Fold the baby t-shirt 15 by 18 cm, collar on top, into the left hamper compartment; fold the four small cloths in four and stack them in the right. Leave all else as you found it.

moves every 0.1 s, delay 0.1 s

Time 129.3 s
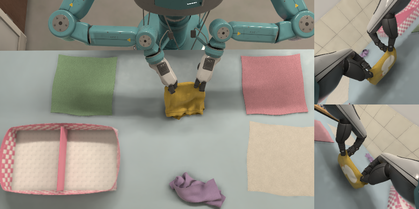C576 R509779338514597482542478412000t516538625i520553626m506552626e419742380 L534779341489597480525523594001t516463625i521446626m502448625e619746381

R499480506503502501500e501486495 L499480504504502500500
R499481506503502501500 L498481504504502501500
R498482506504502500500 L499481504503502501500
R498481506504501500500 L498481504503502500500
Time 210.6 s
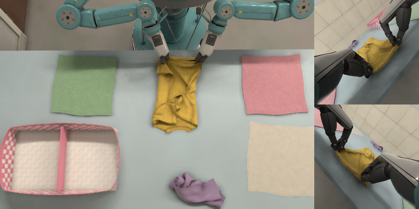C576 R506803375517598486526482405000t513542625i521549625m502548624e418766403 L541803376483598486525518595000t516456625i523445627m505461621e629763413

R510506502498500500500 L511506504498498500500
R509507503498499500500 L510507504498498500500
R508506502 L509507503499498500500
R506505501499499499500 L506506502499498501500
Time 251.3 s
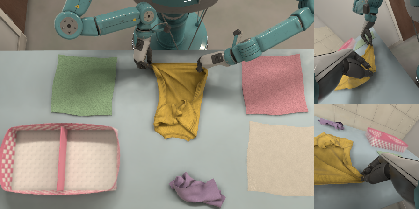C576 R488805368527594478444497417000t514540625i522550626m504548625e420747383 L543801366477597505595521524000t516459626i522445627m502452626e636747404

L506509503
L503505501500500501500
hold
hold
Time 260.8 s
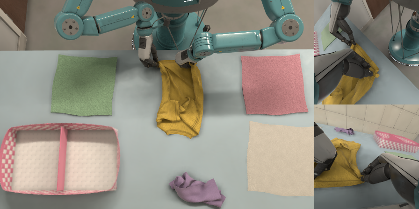C576 R495807371540589477456496410000t514540625i522550626m504548625e419750385 L531806371537593500593463500000t517460626i522446627m504452626e605745378

hold
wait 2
L499499500t502469485i497521490m501509494
L498499500t500488494i498506496m500496498
L496498500t499510498i499489499m500486500
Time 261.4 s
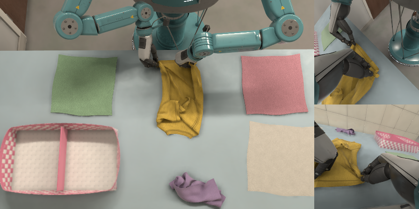C576 R495807371541588477457496410000t514540625i522550626m504548625e419750385 L530806371537593500593463500000t517460625i522445626m505450626e605745377

L495498500500500499500t498518499i499484500m499483500
L495498499t499521499i500483499m500485499
L496498499t499513500i500490499m500487499
L496498500t500504500i500497499m500493500
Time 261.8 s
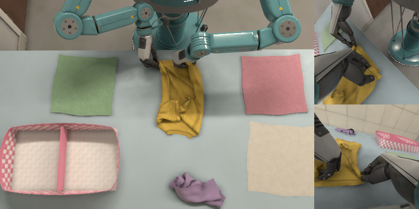C576 R495807371541588477457496410000t514540625i522550626m504548625e419750385 L528805371538592500592462500033t515478624i521428625m504432624e603745376

L497498500
L498499500i500501501
L499499500
L499499500
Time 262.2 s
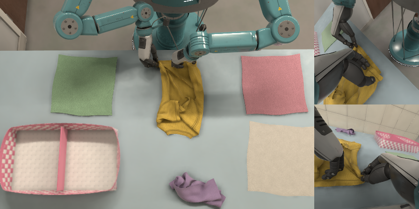C576 R495807371541588477457496410000t514540625i522550626m504548625e419750385 L527805371538592500592462500035t515478624i521428625m504428625e602745376

hold
L500497500500499501500
L500493499
L501488499500499502500
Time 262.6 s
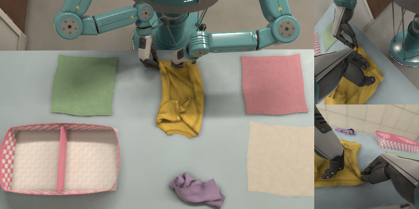C576 R495807371541588477457496410000t514540625i522550626m504548625e419750385 L527803370537593500593463500035t515478624i521429626m504428625e602744376

L501486499500499503500
L502485499500498504500
L501485500500498503500e507491501
Re498503503 L501487499500499502500
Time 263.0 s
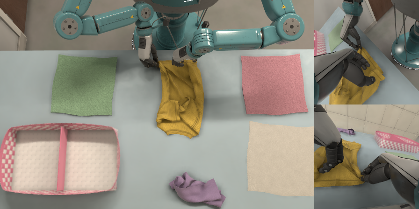C576 R495807371541588477457496410000t514540625i522550626m504548625e419750385 L527797370533594501594467503035t515478624i521429626m504428625e605742376

L500491499500499502500
L500496500
L501499500500500500500
hold
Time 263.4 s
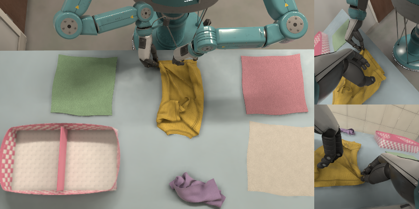C576 R495807371541588477457496410000t514540625i522550626m504548625e418751386 L528794370531595501595469503035t515478624i521429626m504428625e606740377

hold
L502498497500499501500
L506495495500499502500
L510492491500498503500
L512491488499497503500
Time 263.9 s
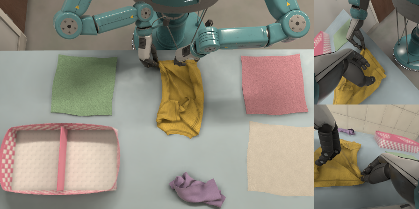C576 R495807371541588477457496410000t514540625i522550626m504548625e418751386 L529793369529596502595471504035t515478624i521429626m504428625e608740377

L514492485499496504500
L514494484500496504500
L515497482500495503500
L515499479499494502500
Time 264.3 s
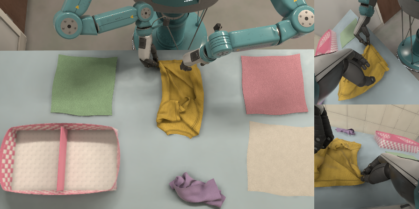C576 R495807371541588477457496410000t514540625i522550626m504548625e418751386 L536790361524597503596476511035t515478624i521429626m504428625e616739381

L516500475499493502500
L517500472500492503500
L517500470500492503500
L516500470499492502500
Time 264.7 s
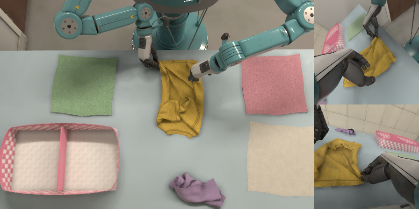C576 R495807371541588477457496410000t514540625i522550626m504548625e418751386 L542790349519598505595480522035t515478624i521429626m504428625e619739384

L515500472499492501500
L513500475499493501500e502496500
L509500482499494501500
L506499488
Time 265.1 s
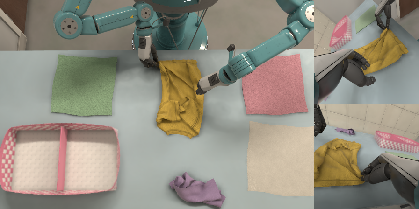C576 R495807371541588477457496410000t514540625i522550626m504548625e418751386 L547790340517598506593482531035t515478624i521429626m504428625e620738384

L503500494
L501500498500499500500
hold
hold
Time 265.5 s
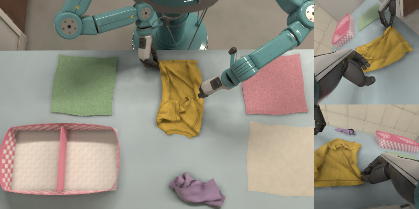C576 R495807371541588477457496410000t514540625i522550626m504548625e418751386 L549790337517598506592482534035t515478624i521429626m504428625e620738384

R501498501501502501500
R502495501502503502500
R504492501504505503500
R505491502505507505500
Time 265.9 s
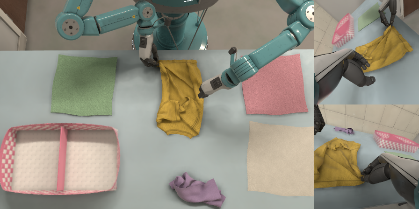C576 R495805372537590478453498412000t514540625i522550626m504548625e421751384 L549790337517598506592482534035t515478624i521429626m504428625e620738384

R507491503505508506500
R508492502505509506500
R510493502505509506500e530500488
R512495502505509506500e538481480
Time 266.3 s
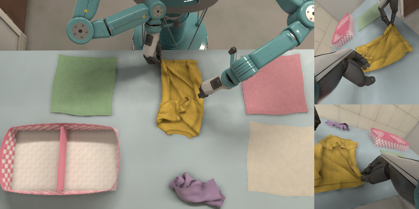C576 R498802373527594481442500419000t514540625i522550626m504548625e432752380 L548790337517598506592482534035t515478624i521429626m504428625e620738384

R514496502504509507500e544467476
R515496501504509508500e546467481
R515497501504510508500e542475488
R515498501504510507500e538481493
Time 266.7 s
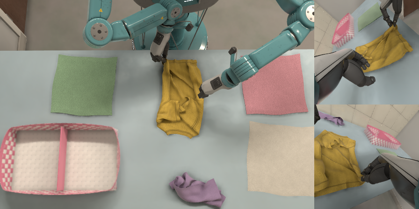C576 R504800373514598484431498427000t514540625i522550626m504548625e451740372 L549790337517598506592482534035t515478624i521429626m504428625e620738384

R514499501504509507500e535486497
R514501501503509507500e532490499
R514503501503509506500e529494502
R513505500503508506500e526497503
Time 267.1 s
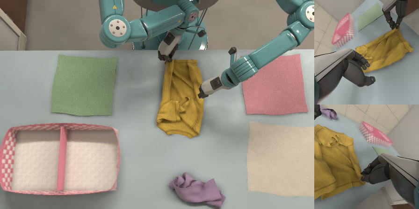C576 R510801374502599487422494437000t514540625i522550626m504548624e465736371 L549790337517598506592482534035t515478624i521429626m504428625e620738384

R512506499503507506500e523499504
R511506498502507505500e521501504
R510507499502507505500e519502505
R508509501502506505500e518504505
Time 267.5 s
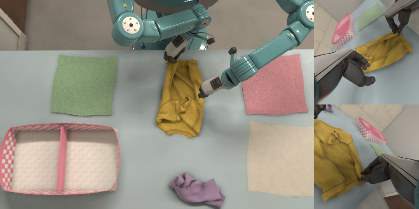C576 R513803373494599490417490445000t514540625i522550626m504548624e472735373 L549790337517598506592482534035t515478624i521429626m504428625e620738384

R506509501501505504500e514504505
R504507501501504502500e510504504
R502504500
hold
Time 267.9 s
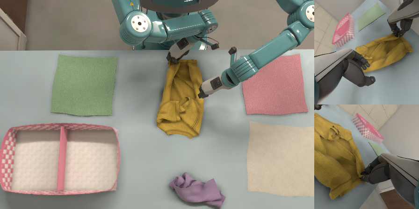C576 R516807374488599493414487451000t514540625i522550626m504548625e479737375 L549790337517598506592482534035t515478624i521429626m504428625e620738384

R500500500500500500500
hold
Rt505533484i497478489m500492495
R501500500t504523490i498487494m500499498
R502499501t502501497i499505499m500512500
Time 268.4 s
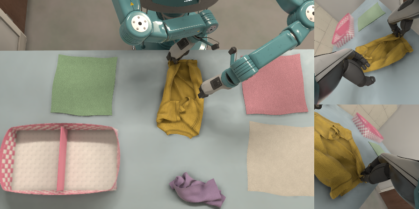C576 R516807374488599493414487451000t514540625i522550626m503547624e479737375 L549790337517598506592482534035t515478624i521429626m504428625e620738384

R503499501t502485500i500516501m501520502
R503499501500500501500t502482500i500518500m501515501
R504498502t501483501i500516500m501513501
R504498502t500493500i500507499m500506500e506496501
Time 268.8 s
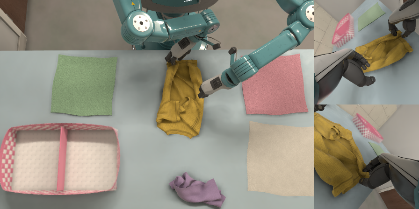C576 R517806375487599493414486451027t515525624i521568626m504566625e481737375 L549790337517598506592482534035t515478624i521429626m504428625e620738384

R503498501t500499500i500501500
R502498501i500499500
hold
hold
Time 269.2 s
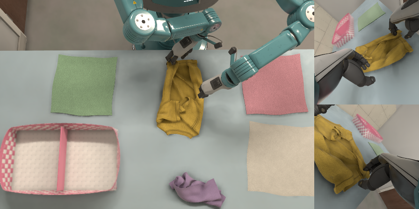C576 R518805375487599493414486451030t515524624i521569625m504570625e482736376 L549790337517598506592482534035t515478624i521429626m504428625e620738384

hold
R500499500
R500496499501499499500
R499492499
R498488499500498498500
R497485499500497497500
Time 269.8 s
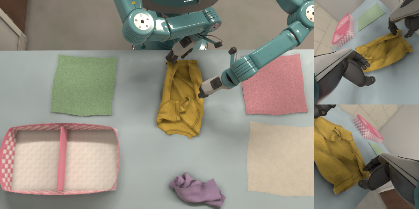C576 R518803375489599494415487450030t515524624i521569625m504570625e480734375 L549790337517598506592482534035t515478624i521429626m504428625e620738384

R497483499500497496500
R496483500500497496500
R497487500500497497500e491487496
R498491499
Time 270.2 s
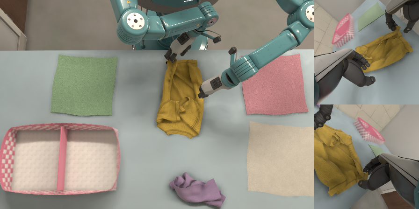C576 R517796375494600493416492446030t515524624i521569625m504570625e476731373 L549790337517598506592482534035t515478624i521429626m504428625e620738384

hold
R500498500500500500500
R500500500
hold
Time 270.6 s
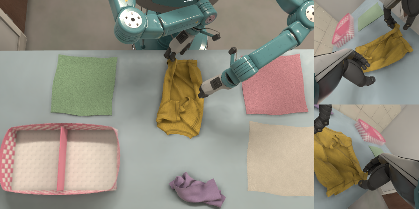C576 R516794374496600493417493445030t515524624i521569625m504570625e475728372 L549790337517598506592482534035t515478624i521429626m504428625e620738384

hold
R502501500501500499500
R504502500501500498500e498506500
R507504500502500496500e498509500
R509505500503500495500e497510500
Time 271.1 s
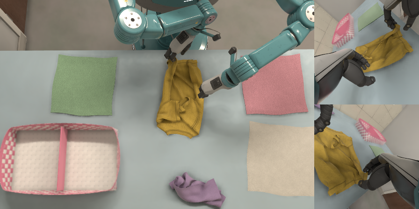C576 R517794374497600494417494445030t515524624i521569625m504570625e475729372 L549790337517598506592482534035t515478624i521429626m504428625e620738384

R509506500503499495500e497511501
R509507501503499495500e497512501
R508508501503500495500e497513501
R507510501503500495500e495515501
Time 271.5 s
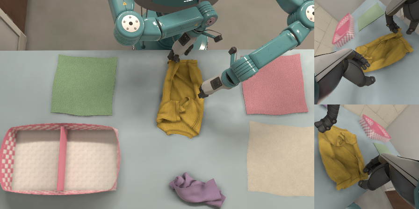C576 R522798375505600499417504444030t515524624i521569625m504570625e473735373 L549790337517598506592482534035t515478624i521429626m504428625e620738384

R506512500503500495500e494518503
R505512501503500495500e493521504
R504510501502500496500e495518504
R503508500502500498500e497514503
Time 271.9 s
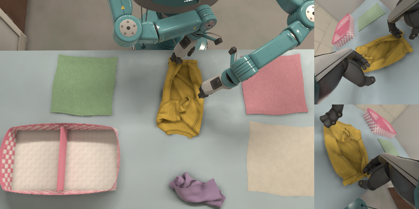C576 R524802375511599503418511444030t515524624i521569625m504570625e471741374 L549790337517598506592482534035t515478624i521429626m504428625e620738384

R501504500501500499500
hold
hold
hold
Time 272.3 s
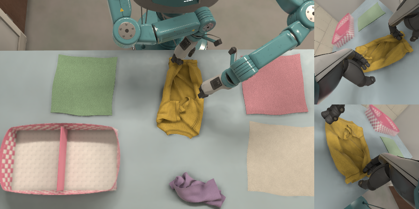C576 R525804375513599505418514445030t515524624i521569625m504570625e470745374 L548790337517598506592482534035t515478624i521429626m504428625e620738384

Rm500508500 L500500500
Rm500513501
Rm500513501
Rm500513500
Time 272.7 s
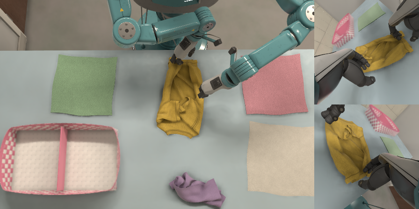C576 R525804375513599505418514445035t515524624i521569625m504579626e470745374 L548790337517598506592482534035t515478624i521429626m504428625e620738384

Rm500512499
hold
hold
hold
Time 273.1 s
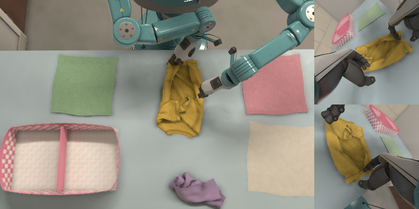C576 R525804375513599505418514445042t515524624i521569625m504593625e470745374 L548790337517598506592482534035t515478624i521429626m504428625e620738384

hold
R501497500
R501493500499500501500
R501489500
R502487501499500502500e505489498
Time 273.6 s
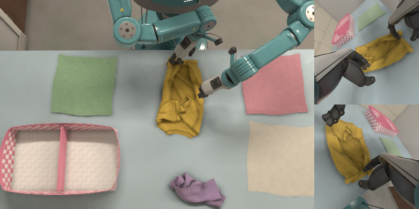C576 R525802375513599504418513444042t515524624i521569625m504593625e471744374 L548790337517598506592482534035t515478624i521429626m504428625e620738384

R502488500e506487498
R501491500499500501500e505489498
Re502494499
R500499500
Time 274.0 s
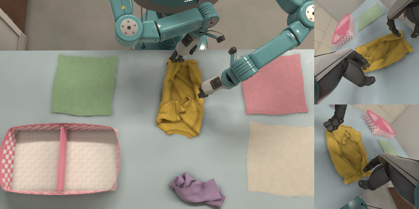C576 R526797375511599503418511444042t515524624i521569625m504593625e473739373 L548790337517598506592482534035t515478624i521429626m504428625e620738384

hold
hold
R498498499500499501500m500494500
R495495497500496501500m500489500
R491492495499493501500m500488500
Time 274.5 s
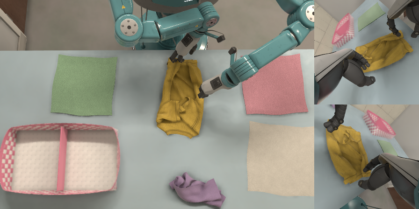C576 R525797375510599503418510443040t515524624i521569625m504590625e472738373 L549790337517598506592482534035t515478624i521429626m504428625e620738384

R488489493499491501500m500488500
R485488491499489501500m500488500
R484488490499487501500i500499500m500499500e480478494
R484490490499486501500t500508499i500495499m500501500e479477495
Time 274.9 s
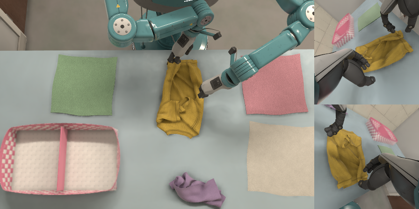C576 R521793372509600503426508434034t515524624i521569625m504576625e467735371 L548790337517598506592482534035t515478624i521429626m504428625e620738384

R485491490500486501500t499500500i500501500m500498500
R485494490500487501500t500499500i500501500
R485496490500487500500m500495500
R485497490500487500500t500499500m501500500
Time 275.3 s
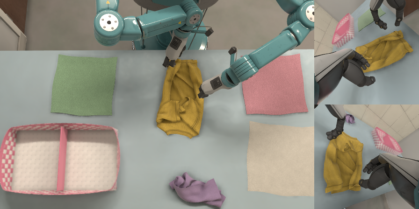C576 R513789368507600504443507418030t515526624i521569625m504573625e454726370 L548790337517598506592482534035t515478624i521429626m504428625e620738384

R485498490501486500500t500499500m500497500
R485498489501486500500m500497500
R484497489501485500500
R484498488501485499500
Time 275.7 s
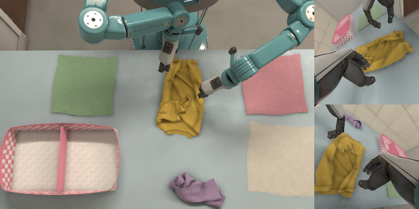C576 R507788363506600506461508408030t515524624i521569625m504570625e442723371 L548790337517598506592482534035t515478624i521429626m504428625e620738384

R485498488500485499500e470491507
R486498488500485500500e471491508
R486498488501484500500e472493510
R487499489501485499500e472495511
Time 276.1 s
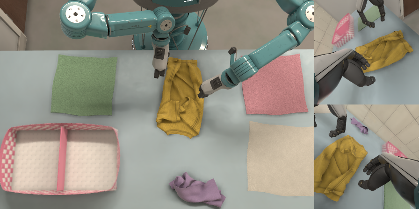C576 R501787359505600508480509402030t515524624i521569625m504569625e432720374 L548790337517598506592482534035t515478624i521429626m504428625e620738384

R489500489501485499500
R491499489501485500500
R493499488500486500500
R494500488500486500500
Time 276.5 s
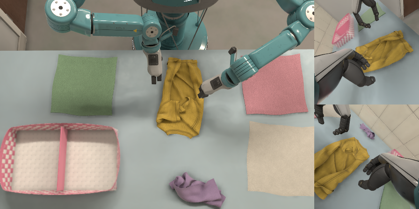C576 R496787354503599511503510401030t515524624i521569625m504569625e422718378 L548790337517598506592482534035t515478624i521429626m504428625e620738384

R495501488501485501500
R496501488501484501500
R496500487501484501500
R496501487501484501500
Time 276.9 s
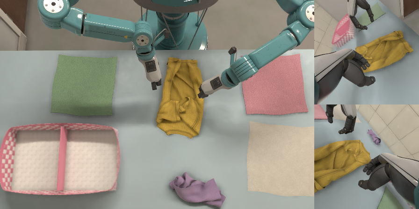C576 R493787349499599512528512405030t515524624i521569625m504569625e417718381 L548790337517598506592482534035t515478624i521429626m504428625e620738384

R497502487501483501500e497495502
R497502486501483501500
R497501486501483501500
R497501487500484501500
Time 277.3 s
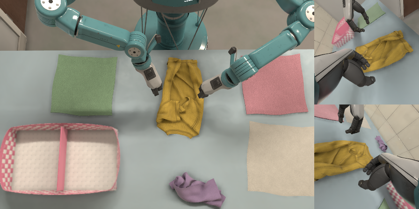C576 R492788343494599513550514415030t515524624i521569625m504569625e416716382 L548790337517598506592482534035t515478624i521429626m504428625e620738384

R497501488500485501500
R498502490501487502500
R499502491501488502500
R499502492500489501500
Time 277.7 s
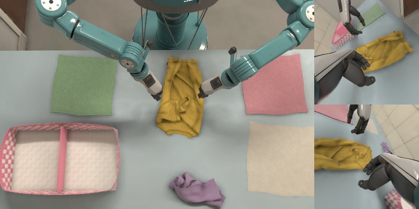C576 R490788338489599512567516427030t515524624i521569625m504569625e417717381 L548790337517598506592482534035t515478624i521429626m504428625e620738384

R499501493500491500500
R499500495500494500500
R499500497500496501500
hold
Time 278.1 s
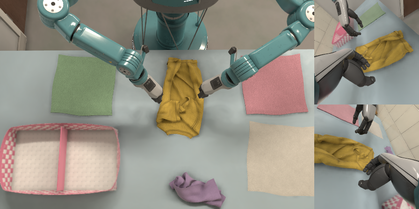C576 R490789335487599511574517435030t515524624i521569625m504569625e417718381 L548790337517598506592482534035t515478624i521429626m504428625e620738384

hold
hold
R503501498500499500500 L501500502500499501500i500502499
R507501495500496501500 L502500505500497501500t500494499i500506499m500502500
R512502492500493502500 L504500508500494502500t500498500i500502500
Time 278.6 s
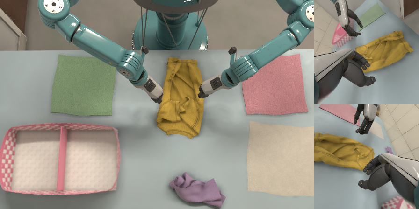C576 R491789334486598511576518438030t515524624i521569625m504569625e419718379 L549790338516599506592483535034t515478624i521430625m504428625e621738385

R516502488499491502500e520501490 L505500512501492503500t500495500i500502500
R520503486498489502500e524501489 L506500515501490503500t501488498i500507498m500504499
R522503484498487503500 L506500517501489503500t500501500i500499500m500501500
R523504484498486503500 L506500518501488503500
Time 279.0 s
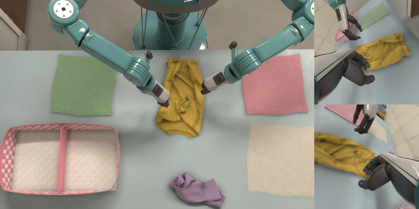C576 R496790330482598508583519447030t515524624i521569625m504569625e426719376 L550790343512599509588485544024t516472624i521434625m504431625e626738388

R523504484498486503500 L506501518501488504500
R521505486498487502500 L505500516501488503500
R520506488498488502500 L503500515501489503500
R518507490498490502500 L501501514500490502500
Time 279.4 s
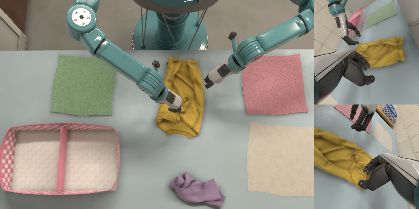C576 R506792323477597502591522464030t515524624i521569625m504569625e439723372 L553790350505599511580489559029t515475624i521431625m504431625e632738395

R518509492497491502500 L500502513500490502500
R517511493497491501500 L500502513500489502500
R515513493497491501500 L499503514500489502500
R512513494497493501500 L499504514500489502500
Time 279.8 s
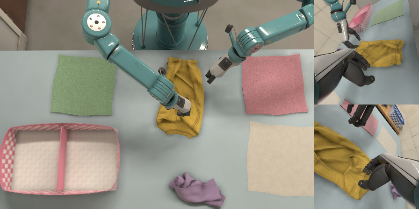C576 R514796319475597494595524479030t515524624i521569625m504569625e452729370 L553790357500599512568492573029t515476624i521431625m504431625e636740400

R508513496498495501500 L499505514501489502500
R504512498499497501500 L498504513501490502500
R501512499500498500500 L498504512500490501500
R499512499 L499504510500491501500
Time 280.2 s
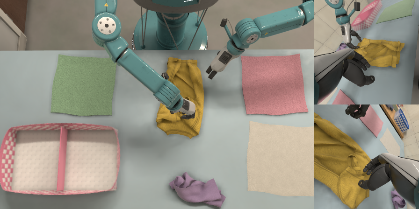C576 R517801317474596491596525485030t515524624i521569625m504569625e457733370 L552792363495599512556493583029t515476624i521431625m504431625e637742402

R499511500 L499504508500493501500
R499509500 L499503506500495501500
R499506500 L499502504
R500503500500499500500 L499501502500499500500
